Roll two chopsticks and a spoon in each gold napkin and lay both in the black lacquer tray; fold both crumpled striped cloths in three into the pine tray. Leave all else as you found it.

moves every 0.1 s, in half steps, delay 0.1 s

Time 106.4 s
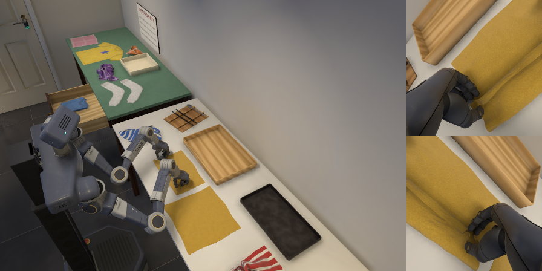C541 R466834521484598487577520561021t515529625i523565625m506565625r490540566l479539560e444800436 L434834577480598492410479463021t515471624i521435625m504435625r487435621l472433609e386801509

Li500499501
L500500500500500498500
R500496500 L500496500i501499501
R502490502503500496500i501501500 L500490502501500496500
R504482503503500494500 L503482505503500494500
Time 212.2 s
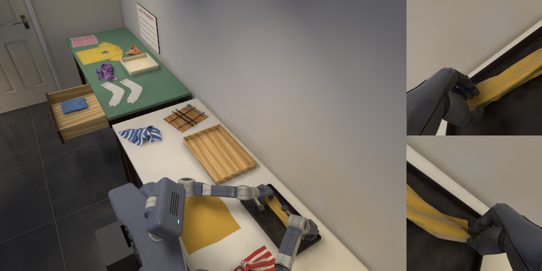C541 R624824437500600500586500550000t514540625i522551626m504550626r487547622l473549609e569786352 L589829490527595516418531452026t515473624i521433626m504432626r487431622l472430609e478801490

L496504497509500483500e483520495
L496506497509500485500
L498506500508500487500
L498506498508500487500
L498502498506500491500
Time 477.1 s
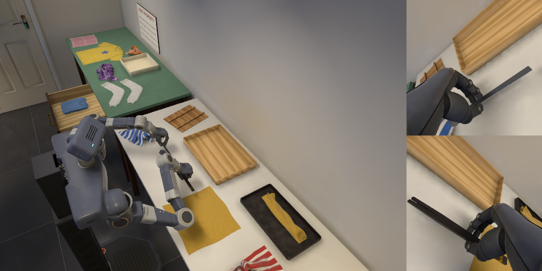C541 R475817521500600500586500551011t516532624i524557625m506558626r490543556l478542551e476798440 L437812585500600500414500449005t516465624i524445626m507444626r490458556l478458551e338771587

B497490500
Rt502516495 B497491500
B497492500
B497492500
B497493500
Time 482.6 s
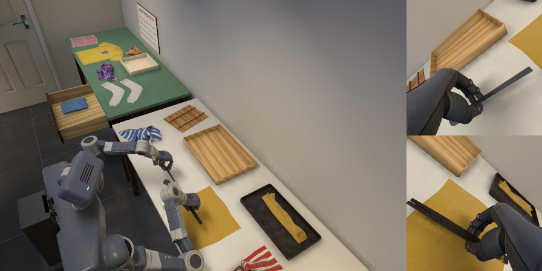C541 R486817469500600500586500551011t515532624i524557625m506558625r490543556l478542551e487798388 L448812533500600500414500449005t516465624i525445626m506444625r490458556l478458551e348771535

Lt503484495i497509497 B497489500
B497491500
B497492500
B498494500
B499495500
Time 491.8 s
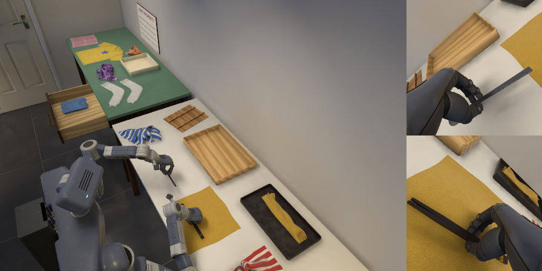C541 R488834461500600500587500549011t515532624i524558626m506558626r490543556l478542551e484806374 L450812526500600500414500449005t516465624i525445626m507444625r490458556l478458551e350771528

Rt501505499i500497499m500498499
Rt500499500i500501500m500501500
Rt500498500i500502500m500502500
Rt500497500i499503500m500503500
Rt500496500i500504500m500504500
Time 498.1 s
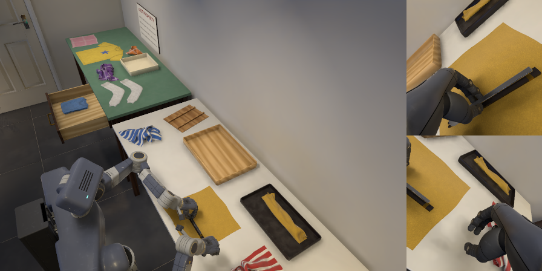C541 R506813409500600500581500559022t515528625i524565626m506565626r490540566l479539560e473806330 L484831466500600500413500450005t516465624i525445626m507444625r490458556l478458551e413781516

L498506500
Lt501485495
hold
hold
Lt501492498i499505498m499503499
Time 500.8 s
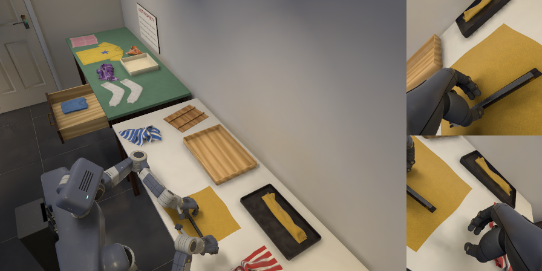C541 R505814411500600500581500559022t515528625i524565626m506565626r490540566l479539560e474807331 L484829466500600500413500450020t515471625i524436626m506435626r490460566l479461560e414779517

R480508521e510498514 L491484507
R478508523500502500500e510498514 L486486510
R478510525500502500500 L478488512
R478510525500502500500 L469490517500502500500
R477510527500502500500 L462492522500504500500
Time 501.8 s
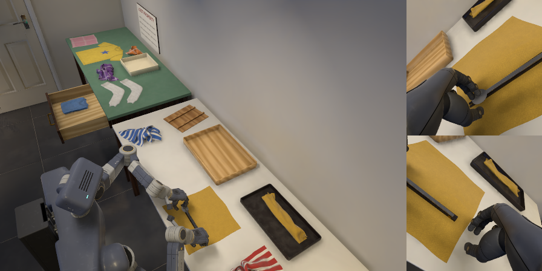C541 R494820424500600500583500556022t515528625i524565626m506565626r490540566l479539560e478809341 L470823476500600500412500453020t515471625i524436626m506435626r490460566l479461560e399777525

R485508516 L462494520500502500500
R488506512 L469496517500502500500
R490504509 L478498512
R493502505 L485498507
hold
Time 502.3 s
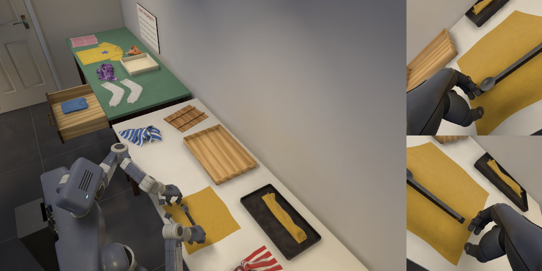C541 R491822427500600500583500555022t515528625i524565626m506565626r490540566l479539560e479810345 L462822481500600500411500454020t515471625i524436626m506435626r490460566l479461560e387777529

hold
hold
hold
L498498500
hold
R500498498
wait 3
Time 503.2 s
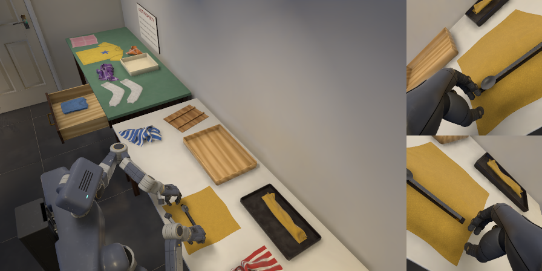C541 R491822427500600500583500555022t515528625i524565626m506565626r490540566l479539560e479810345 L461822481500600500411500454020t515471625i524436626m506435626r490460566l479461560e386777529

Lt500501500i500498500
Lt500510502i500488502m500494501r500501505l500500501
Lt500524502i499473502m499480503r499498527l501502514
Lt500534499i498466499m498472502r497472551l499490537
Lt500531496i497473496m498471499r497439548l493459546
Li498485496m498478497r499441526l491438528
Li499494498m499486497r500466505l494447504
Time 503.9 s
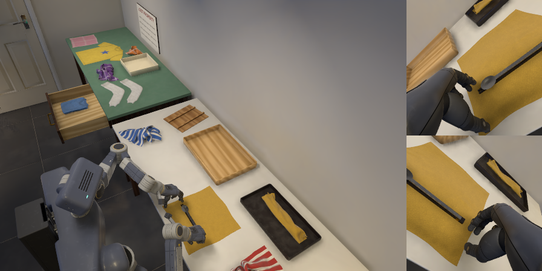C541 R491822427500600500583500555022t515528625i524565626m506565626r490540566l479539560e479810345 L461822481500600500411500454084t515503625i522400626m505408628r488434618l478451599e386777529

Lr500485498l500477495
Lr500492499l501490495
hold
hold
hold
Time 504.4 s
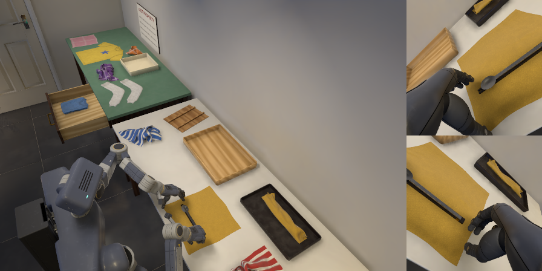C541 R491822427500600500583500555022t515528625i524565626m506565626r490540566l479539560e479810345 L461822481500600500411500454096t515512623i521395625m504394625r488394622l472397603e386777529

Rt500498500i500504501m500501500
Rt499488502i500515503m500509502r500498507l500500502
Rt499474502i499525502m499522503r499505532l502497517
Rt500466499i498532498m498531501r495534553l498515542
Rt501472496i498525496m498525499r499558545l494550544
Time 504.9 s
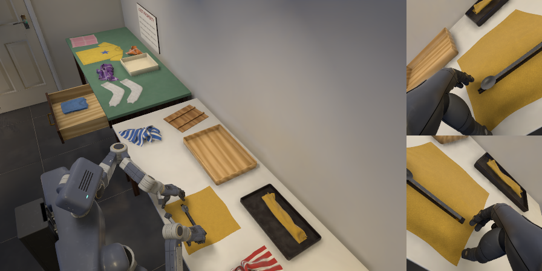C541 R491822427500600500583500555059t514510627i523585628m506581628r488540588l480536571e479810345 L461822481500600500411500454096t515512623i521395624m504394625r488393622l472395602e386777529

Ri498515496m498520497r499556522l492562524
Rr499530503l494545502
Rr500514498l499521493
Rr500508499l500509495
hold
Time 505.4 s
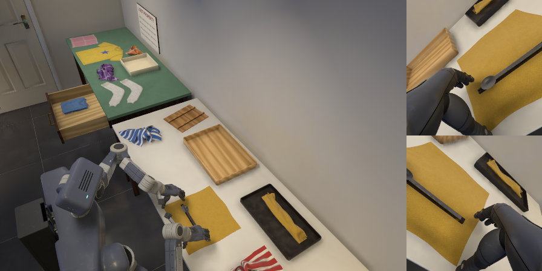C541 R491822427500600500583500555096t515488623i521603625m504606626r488602622l472600605e479810345 L461822481500600500411500454096t515512623i521395624m504394625r488393622l472395602e386777529

hold
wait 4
Rt500512501i500495500m500493500r500493500l500493503 Lt500487502i500507501m500508500r500507500l500505503
R498500500t500517501i500490500m500488500r500488500l500489505 Lt500482502i500512501m500513500r500512500l500509505
Rt500515501m500489500r500489500l500488504 L498500500t500484501i500510500m500513500r500511500l500509505
Rt500513500i501495498m500489500r500489500l500487501 Lt500488500i500506499m500513501r500511500l501510504
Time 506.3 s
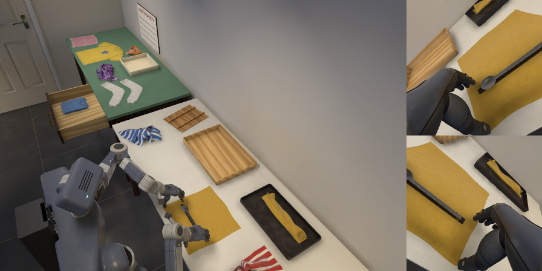C541 R491822427500600500583500555079t515501624i520594627m504597626r488597622l473591609e479810345 L461822481500600500411500454079t515498625i521406627m504404625r488402622l472402606e386777529

Rt500514500i501492499m500488500r500489500l500488500 Lt500488500i500508499m500512500r500511500l501511503
Rt500513500i500488500m500488500r500489500l500489500 Lt500486500i500511500m500512500r500511500l500513501
Rt500511500i500487500m500488500r500489500l499495500 Lt500488500i500511500m500512500r500511500l499509500
Rt500508500i500488500m500488500r500488500l500495500 Lt500491500i500512500m500512500r500512500
Rt500501500i500490500m500489500r500488500 Lt500498500i500512500m500505500r500512500l500507499
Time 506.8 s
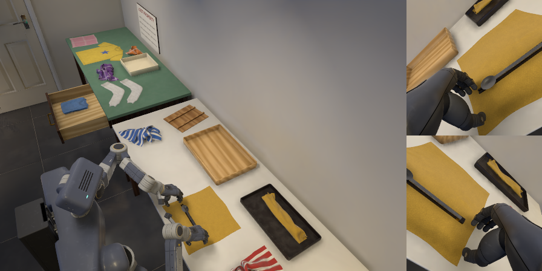C541 R491822427500600500583500555045t515520624i521579625m504579626r488580622l472575609e479810345 L461822481500600500411500454044t515480625i521420626m504423625r488419622l473421610e386777529

Rt500502500i500495500m500494500r500495500 Lt500498500i500506500m500505500r500505500l500503500
Rt499500500i500499500m500499500r500496500 Lt500500499i500501500m500501500r500504500l500504500
Rt500507499i500497499m500499499 Lt501494498i500502499m500503499
Rt500501500i500499500m500499500 Lt500499500m500501500
Rt501507499i500496500m500496500 Lt501493499i500506499m500502499
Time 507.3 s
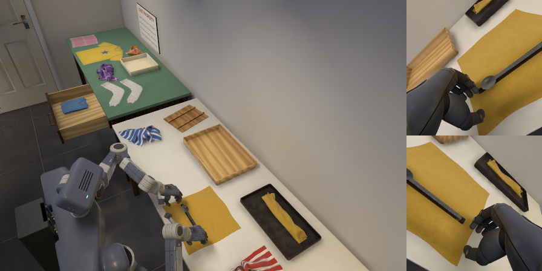C541 R491822427500600500583500555032t515524624i521571625m504571625r488571622l473573609e479810345 L461822481500600500411500454031t515475623i521429625m504429625r488429622l472427610e386777529

R498500498t500501500i500501500m501500500 Lt501488498i500508499m500503500
R496502497t500498500i500500501m501500500 L496500499t500502501i500499501m500500501
Ri500501500m500501500 L494502501m500499501
R496504499 L494504501
R494506497500500498500 L494506501
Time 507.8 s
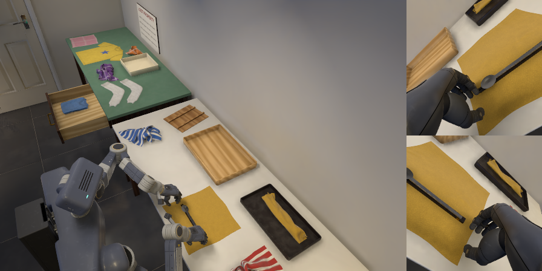C541 R491822427500600500583500555032t515524624i521570625m504570625r488570622l473573609e478810345 L461822481500600500411500454029t515474624i521431626m504430626r488430622l472427610e386777529

R494506497 L494506501
R496506497 L492506501
R494506497 L492506501502502498500
R494506497 L491508503
R494508497 L489508502500500498500
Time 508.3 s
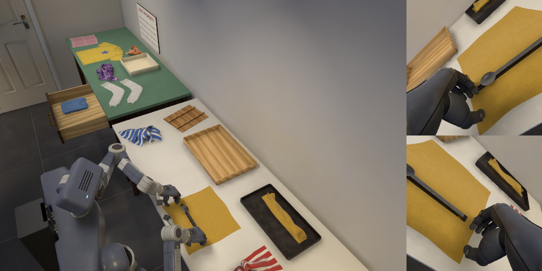C541 R490824427500600500583500555032t515523624i521570625m504570625r488570622l473573609e477812344 L459824482501600501411501455031t515476625i521430626m504430626r488430622l472427610e383778529

R494508497502500498500e493502491 L489508502
R494508497 L491508503
R496508497 L491508503e492498501
R494508497 L491508503e492496501
R494508497 L491508503
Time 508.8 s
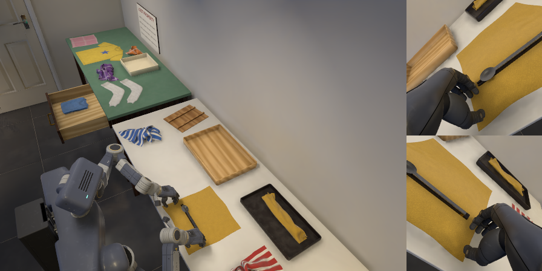C541 R489827426501600501583499555032t515523624i521570625m504570625r488570622l473573609e475813342 L457827483501600501411501455031t515476625i521430626m504430626r488430622l472427610e380779529

R494508497500500498500 L490508500
R494508497 L490506500500500498500
R496506497 L491506503
R496506497 L493506503
R496506497 L494506501
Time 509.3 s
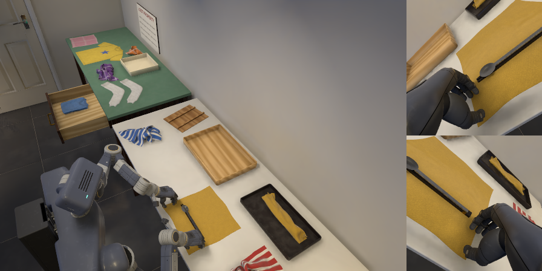C541 R488829426502600501583498555032t515523624i521570625m504570625r488570622l473573609e473814341 L455829484502600501411502455031t515476625i521430626m504430626r488430622l472427610e377780530

R496504497 L494504501
R496504497 L494504501
hold
L496502499
R498500500
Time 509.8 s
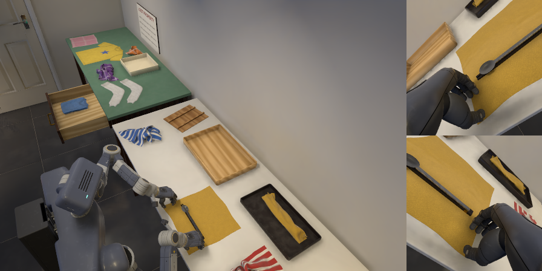C541 R487830425502600501583498555032t515523624i521570625m504570625r488570622l473573609e471815340 L454830484502600501411502455031t515476625i521430626m504430626r488430622l472427610e375781529

hold
hold
R498502498 L498502500
R498506498 L498506500
R498510500 L498510500
R498512500 L500512498
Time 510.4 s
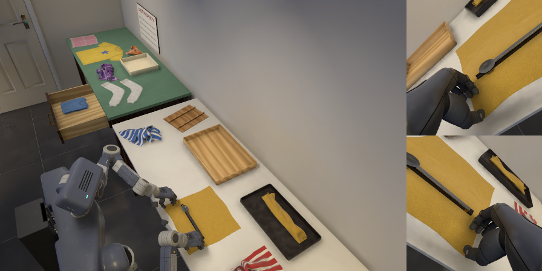C541 R487831425502600501583498555032t515523624i521570625m504570625r488570622l473573609e471815340 L454831484502600501411502455031t515476625i521430626m504430626r488430622l472427610e374781529

R498514498 L500514498
R498514498 L498514498
R498510500 L498510500
R500506500 L498506500
L498504500
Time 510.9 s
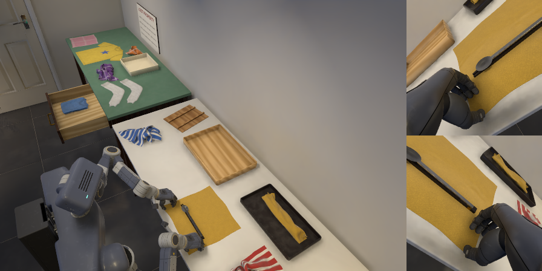C541 R487835425502600501583498555032t515523624i521570625m504570625r488570622l473573609e468816338 L454835484502600501411502455031t515476625i521430626m504430626r488430622l472427610e374783529

Lt500501500
hold
Rt500501501
Rt500503500i500497500m500496500r500495500l500496500 Lt500496500i500505500m500505500r500505500l500504500
Rt500505500i500496500m500495500r500494500l500495500 L500504500t500495500i500506500m500506500r500506500
R502504500t500505500i500496500m500495500r500494500l500495500 L502504502i500506500m500506500r500506500l500505500
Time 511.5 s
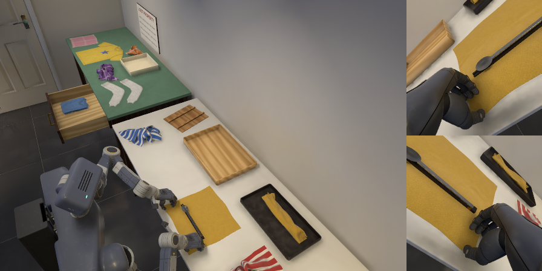C541 R487835425502600501583498555030t515524624i521569625m504568625r488568622l473570609e468816338 L454835484502600500411502455028t515475625i521432626m504432626r488432622l472429610e374783529

R504504501t500504500i500496500m500495500r500494500l500495500 L504504503t500494500i500506500m500506500r500506500l500505500
R504504503t500504500i500496500m500495500r500494500l500495500 L504504503i500506500m500506500r500506500l500506500
R504504503t500504500i500496500m500495500r500494499l500495500 L504504503502500498500t500494500i500506500m500506500r500506500l500506500
R504504503t500505500i500496500m500495500r500494499l500495500 Lt500493500i500507500m500506500r500506500l500506500
R504504501t500505500i500496500m500495500r500494500l500495500 L502504502t500493500i500507500m500506500r500506500l500506500
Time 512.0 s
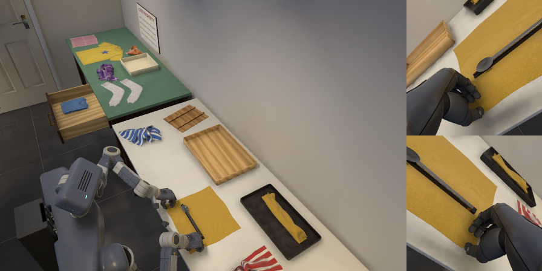C541 R488835426502600501583498555018t515529624i521562625m504560625r488558622l472562609e469816339 L455834485502600501411503455014t515471625i521442626m504442626r488442622l472438610e374783529

R504504501t500505500i500496500m500495500l500495500 L504504503t500492499i500507499m500506499r500506499l501506500
R504504501t500505500i500495500m500495500r500495500l500495500 L504504503t500492499i500507498m500506499r500506499l501506500
R504504503t500505500i500495500m500495500r500495500l500495500 L504504503t500492499i500506498m500506499r500506500l500506500
Rt500505500i500495500m500494500r500495500l500495500 L504504503i500505499m500505500l500506499
R502502500t500505500i500495500m500494500r500496500l500494500 L504504503t500493499r500503500l500505499e504494503
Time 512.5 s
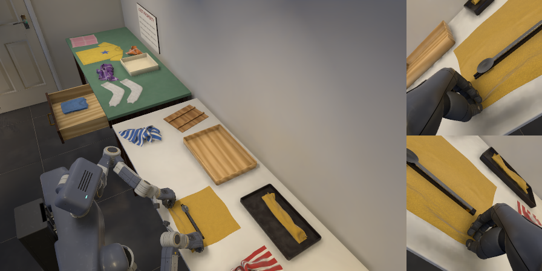C541 R489835426502600501583498555003t515536624i521555625m504552626r488550622l472554609e469816339 L455835485502600501411503455000t515463625i521451625m504451625r488451622l472447610e375783529

R504502501t500505500i500495500m500495500 Lt500492499
R504504501t500506500i500494499 L502504502t500491499
R504504501m500498499 L504504503t501493499i500501500
R504504501t501509497m500497498 L503504505t501491497i499504499m500503499
R504504501t501513496i499493498m501496498 L504504503t502486495i499506498m500504498
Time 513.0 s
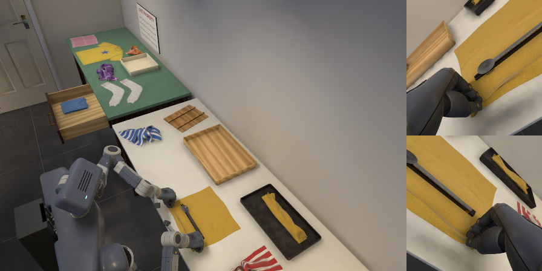C541 R490834427502600501583498555000t515538626i521551626m504549626r488547622l472549609e470816340 L456834485502600501411503455000t514461626i521451625m504452626r488453622l472451609e375782529

R504504503t501514495m501495498 L504504503t502485495i499507497
Lm501504498
hold
R500504498
Re499496494
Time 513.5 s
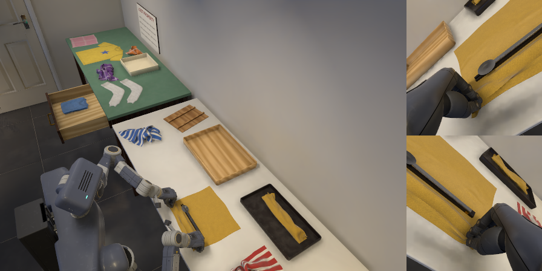C541 R490834427502600501583498555000t515538625i521550625m504548626r488547622l472549609e470816340 L457835486503600501411503455000t513459625i521453625m504454625r488453622l472451609e376782529

hold
hold
L498498502t503488496m500502499
L500494502500500502500t502496498i500499500m500496500r499494501l499494501
L500488500t502509499i501486502m499481503r499485501l498487502
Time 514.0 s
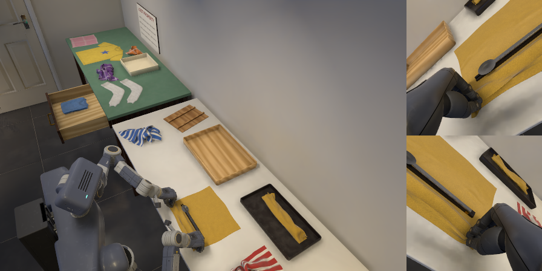C541 R490834427502600501583498555000t515538625i521550625m504548626r488547622l472549609e470815340 L457834486502600501411503455000t513459625i521453625m504454625r488453622l472451609e375782529

L500486498t502518499i500478501m499480501r499475502l499481501
L500488498500500502500i500484500m500480500r500482500l501482499
L500492498i499487499m501490498r501490499
L500494498l501494499
L500494498i500496500
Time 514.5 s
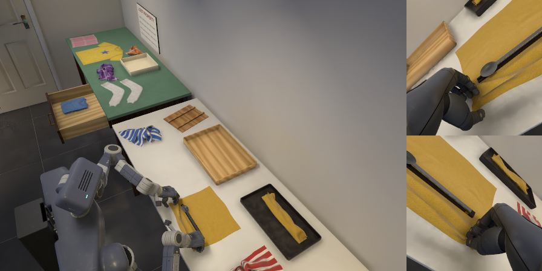C541 R491834427502600501583498555000t515538625i521550625m504548626r488547622l472549609e470815340 L457832486501600501411501455031t515476624i521431625m504429625r487429622l472428609e376780529

L500494498500500502500
hold
L500498498
hold
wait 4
L501500496
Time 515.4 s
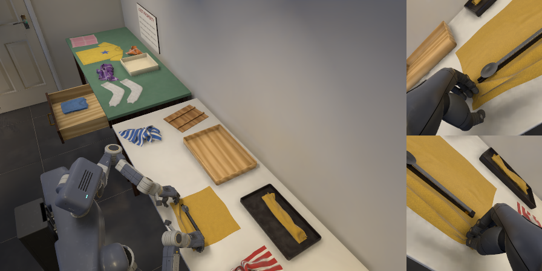C541 R490834427502600501583498555000t515538625i521550625m504548626r488547622l472549609e470815340 L457831486500600501411500455033t515477624i521429626m504429625r487428622l472427609e377780529

hold
hold
hold
L500498500501500496500
L502496502504500490500
L504494503509500483500
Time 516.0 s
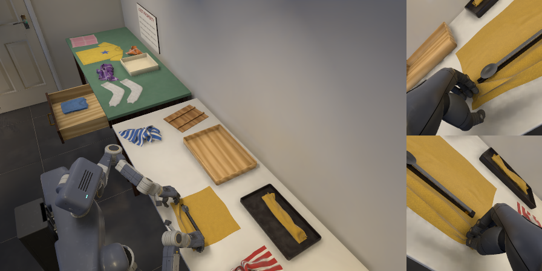C541 R491834427502600501583498555000t515538625i521550625m504548626r488547622l472549609e470815340 L458831486502600501411502455033t515477624i521429626m504429625r487428622l472427609e377780529

L503492505512500478500
L505492505512500476500e482512497
L505496505512500478500
L505498505510500479500
L506500503509500481500
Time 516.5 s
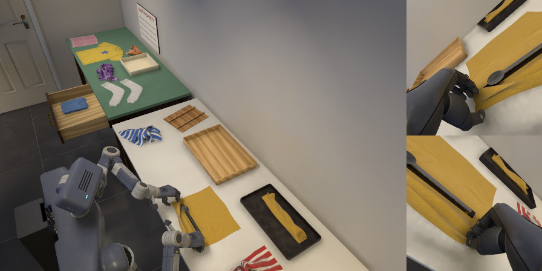C541 R491834427502600501583498555000t515538625i521550625m504548626r488547622l472549609e471815340 L460829488522597511414525456033t515477624i521429626m504429625r487428622l472427609e373784529

L505504505509500483500
Ri499494498 L505506505509500485500
L503506505506500487500
L502506500504500490500
L502506500
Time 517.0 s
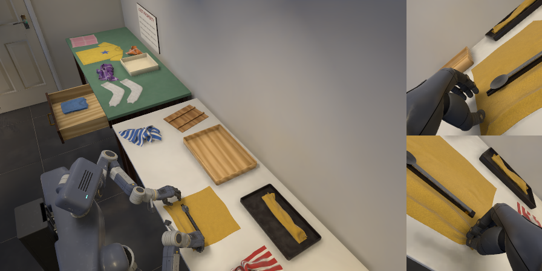C541 R491834427502600501583498555000t515538625i521550625m504548626r488547622l472549609e471815340 L462830489535592518418540458033t515477624i521429626m504429625r487428622l472427609e368789527

L502508500
L500510500
L498510500e504496501
L498506498e504496501
L495502495
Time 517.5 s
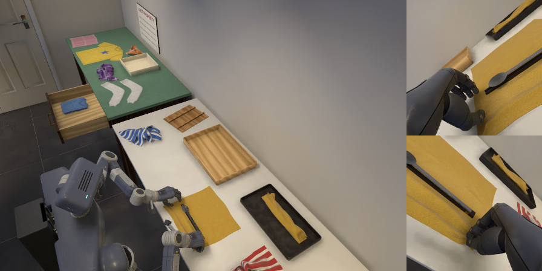C541 R491834427502600501583498555000t515538625i521550625m504548626r488547622l472549609e471815340 L462832490536591518419541458033t515477624i521429626m504429625r487428622l472427609e368790526

L491502494499500504500t500501501
L487502492
L485502491497500506500t499503501
L484502489497500508500t499504501
L484500489497500508500t499506501
